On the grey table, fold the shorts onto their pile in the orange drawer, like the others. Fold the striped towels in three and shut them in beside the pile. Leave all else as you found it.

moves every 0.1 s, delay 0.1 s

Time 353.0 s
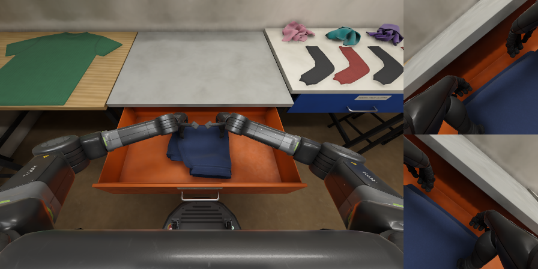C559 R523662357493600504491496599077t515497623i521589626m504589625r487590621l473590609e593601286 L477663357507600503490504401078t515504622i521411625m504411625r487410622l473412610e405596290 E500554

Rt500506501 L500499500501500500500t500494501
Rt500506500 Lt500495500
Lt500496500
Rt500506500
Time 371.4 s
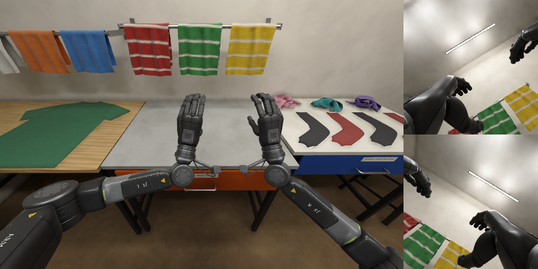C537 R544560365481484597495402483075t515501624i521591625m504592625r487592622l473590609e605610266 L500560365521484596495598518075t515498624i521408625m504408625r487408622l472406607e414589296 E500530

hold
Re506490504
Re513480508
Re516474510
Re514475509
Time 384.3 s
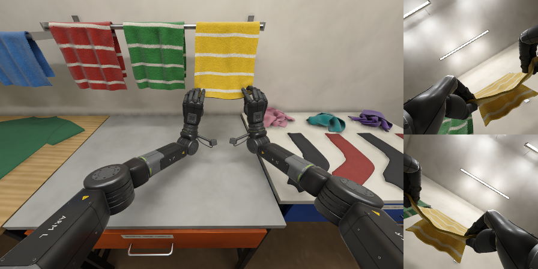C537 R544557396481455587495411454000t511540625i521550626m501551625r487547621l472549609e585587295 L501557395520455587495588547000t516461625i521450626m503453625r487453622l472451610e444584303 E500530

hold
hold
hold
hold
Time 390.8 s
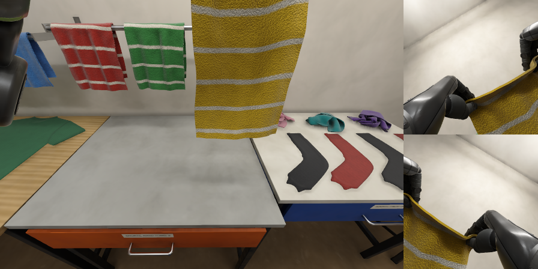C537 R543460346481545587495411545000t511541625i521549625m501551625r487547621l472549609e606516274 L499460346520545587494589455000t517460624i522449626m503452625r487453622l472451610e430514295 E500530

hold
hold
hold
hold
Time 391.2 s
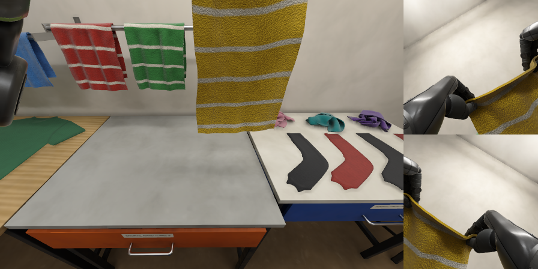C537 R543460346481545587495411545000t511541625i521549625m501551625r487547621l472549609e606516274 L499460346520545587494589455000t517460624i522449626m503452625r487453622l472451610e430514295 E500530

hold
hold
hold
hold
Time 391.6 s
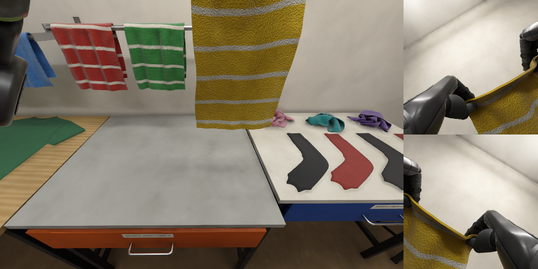C537 R543460346481545587495411545000t511541625i521549625m501551625r487547621l472549609e606516274 L499460346520545587494589455000t517460624i522449626m503452625r487453622l472451610e430514295 E500530

hold
hold
hold
hold
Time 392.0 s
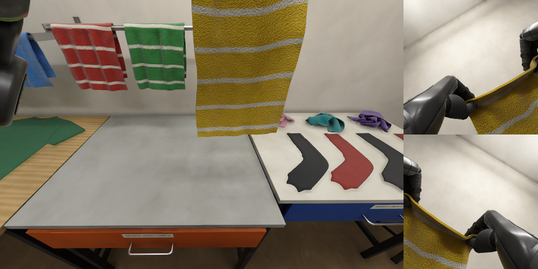C537 R543460346481545587495411545000t511541625i521549625m501551625r487547621l472549609e606516274 L499460346520545587494589455000t517460624i522449626m503452625r487453622l472451610e430514295 E500530

hold
hold
hold
hold
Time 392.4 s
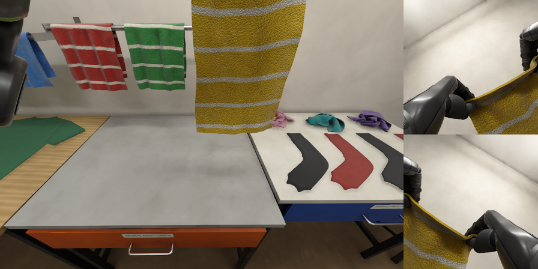C537 R543460346481545587495411545000t511541625i521549625m501551625r487547621l472549609e606516274 L499460346520545587494589455000t517460624i522449626m503452625r487453622l472451610e430514295 E500530

hold
hold
hold
hold
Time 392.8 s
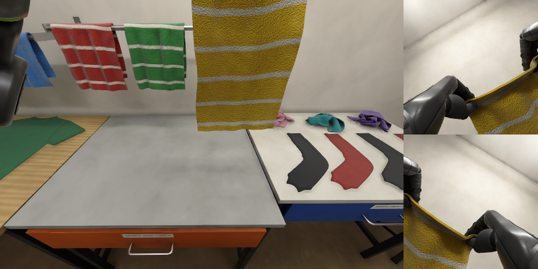C537 R543460346481545587495411545000t511541625i521549625m501551625r487547621l472549609e606516274 L499460346520545587494589455000t517460624i522449626m503452625r487453622l472451610e430514295 E500530

hold
hold
hold
hold
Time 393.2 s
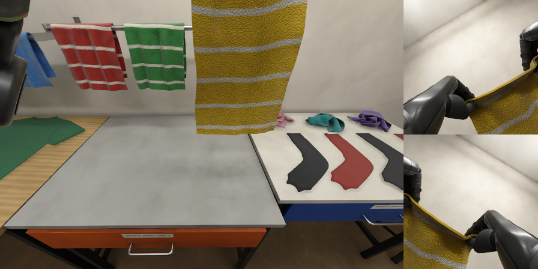C537 R543460346481545587495411545000t511541625i521549625m501551625r487547621l472549609e606516274 L499460346520545587494589455000t517460624i522449626m503452625r487453622l472451610e430514295 E500530

hold
hold
hold
hold
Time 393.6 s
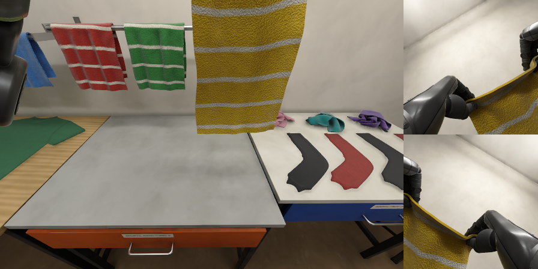C537 R543460346481545587495411545000t511541625i521549625m501551625r487547621l472549609e606516274 L499460346520545587494589455000t517460624i522449626m503452625r487453622l472451610e430514295 E500530

hold
hold
hold
hold
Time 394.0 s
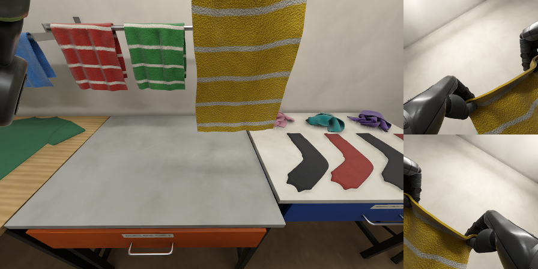C537 R543460346481545587495411545000t511541625i521549625m501551625r487547621l472549609e606516274 L499460346520545587494589455000t517460624i522449626m503452625r487453622l472451610e430514295 E500530

hold
hold
hold
hold
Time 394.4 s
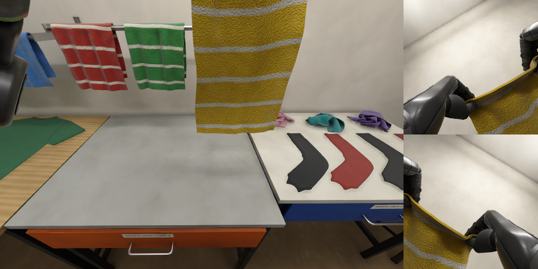C537 R543460346481545587495411545000t511541625i521549625m501551625r487547621l472549609e606516274 L499460346520545587494589455000t517460624i522449626m503452625r487453622l472451610e430514295 E500530

hold
hold
hold
hold
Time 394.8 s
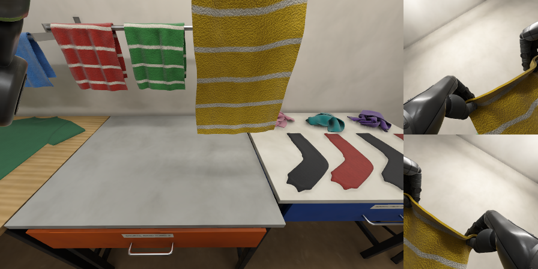C537 R543460346481545587495411545000t511541625i521549625m501551625r487547621l472549609e606516274 L499460346520545587494589455000t517460624i522449626m503452625r487453622l472451610e430514295 E500530

hold
hold
hold
hold
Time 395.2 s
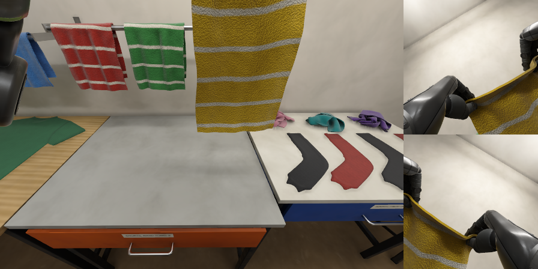C537 R543460346481545587495411545000t511541625i521549625m501551625r487547621l472549609e606516274 L499460346520545587494589455000t517460624i522449626m503452625r487453622l472451610e430514295 E500530

hold
hold
hold
hold
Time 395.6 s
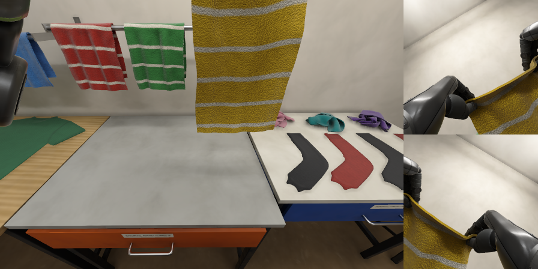C537 R543460346481545587495411545000t511541625i521549625m501551625r487547621l472549609e606516274 L499460346520545587494589455000t517460624i522449626m503452625r487453622l472451610e430514295 E500530

hold
hold
hold
R499500501 L499500501
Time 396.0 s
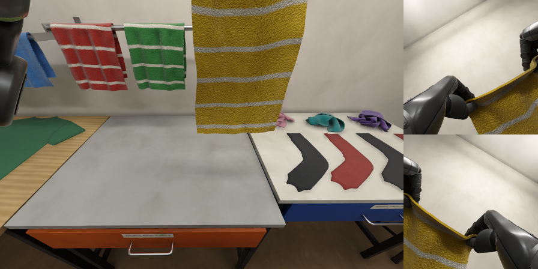C537 R543460346481545587495411545000t511541625i521549625m501551625r487547621l472549609e606516274 L499460346520545587494589455000t517460624i522449626m503452625r487453622l472451610e430514295 E500530

R499502503 L499502503
R499505508499500500500 L499505508
R498508512 L498508512499500499500
R498511517 L498511516
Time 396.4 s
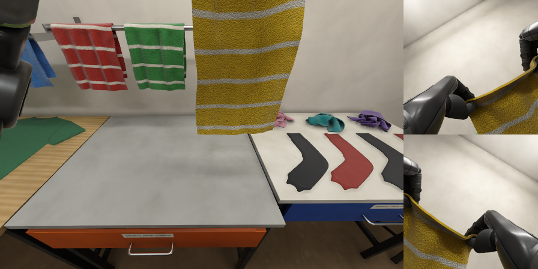C537 R544461349480546587495411546000t511541625i521549625m501551625r487547621l472549609e606517275 L500461349520545587494589455000t517460624i522449626m503452625r487453622l472451610e430515295 E500530

R498513520 L498513520
R499514522500500500500 L498515523e497509505
R499517524499500500500 L499517525499500500500e499511506
R499519526 L499519526e499514507
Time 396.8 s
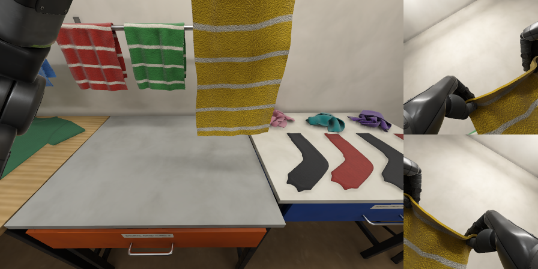C537 R544467358480546586495412546000t511541625i521549625m501551625r487547621l472549609e605520278 L499468358520546586495589454000t517460624i522449626m503452625r487453622l472451610e430520298 E500530

R499521528499500500500 L499521528499500500500e500517508
R499522530 L498522529499499500500
R499523530499500500500e497511509 L499523529498500500500
R499524529499500500500e496509509 L499524529
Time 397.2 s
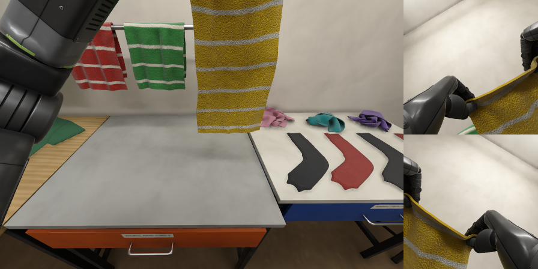C537 R543477371480548586495412548000t511541625i521549625m501551625r487547621l472549609e604525282 L500477371520548586495588452000t517460624i522449626m503452625r487453622l472451610e430526300 E500530

R499524528498500500500 L499524528499500500500
R498524528 L499525527499500500500
R498525526499500500500 L499526526498500500500
R499525524499500500500 L498525525
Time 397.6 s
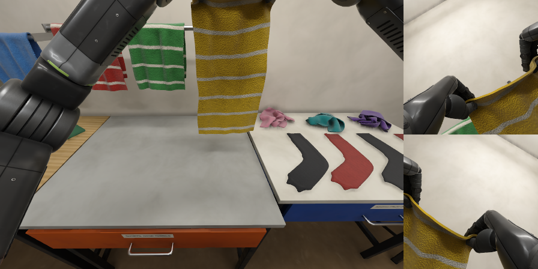C537 R544488383480550584495413550000t511541625i521549625m501551625r487547621l472549609e603530286 L500488383520550584494586450000t517460624i522449626m503452625r487453622l472451610e431533303 E500530

R499524521498500500500 L498524522499500500500
R499523518 L499524518498500500500
R499522514498500500500 L499523514
R499521510 L499521509498500499500e499510502
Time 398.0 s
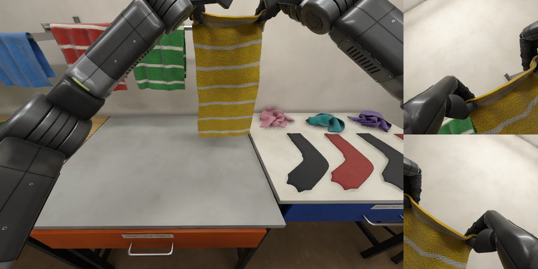C537 R544499392480552583495415552000t511541625i521549625m501551625r487547621l472549609e601535289 L500499392520552583494585448000t517460624i522449626m503452625r487453622l472451610e432539305 E500530

R499520506498500500500 L498521505
R499519500498501500500 L498518500498500500500
R499517495498501500500e506507498 L499518496497500500500
R499517491498500500500e508505496 L499516491497500500500
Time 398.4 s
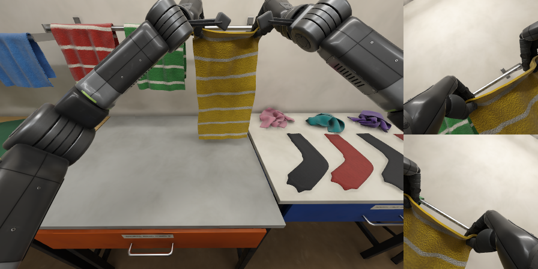C537 R544508394481554582496416555000t511541625i521549625m501551625r487547621l472549609e601539291 L500508394520554581494584446000t517460624i522449626m503452625r487453622l472451610e431544306 E500530

R499515487497500500500 L499516487497500500500
R499513483497500500500 L499513483497500500500
R499517480496500499500 L499517480496500500500
R499516479496500499500 L499516479496500500500
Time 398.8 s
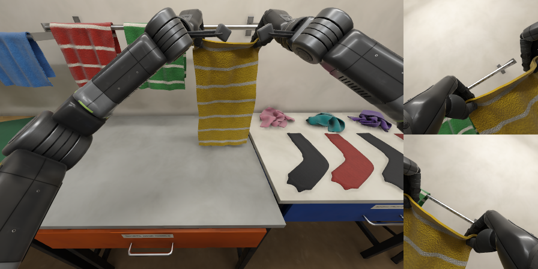C537 R544515389481557580496419558000t511541625i521549625m501551625r487547621l472549609e605542288 L500515389520558579495581442000t517459624i522449626m503452625r487453622l472451610e428548306 E500530

R499517477495499500500 L499517478495500500500e490505498
R499518476493500500500 L498518477493500500500
R499519475492500500500 L499519475493500500500
R498521475492500500500 L499521474492500500500
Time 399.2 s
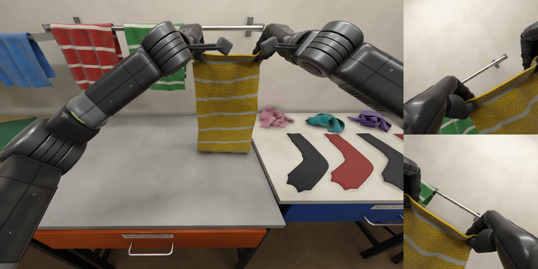C537 R544523380481564575496423564000t511541625i521549625m501551625r487547621l472549609e611544284 L500523380520564574495577436000t517459624i522449626m503452625r487453622l472451610e423551306 E500530

R499522476491500500500 L499522475491500500500
R499523475490500499500 L499523475490500500500
R499524474490499499500 L499524475490500500500
R499525473490500500500e510501489 L499525474489500500500e495505499
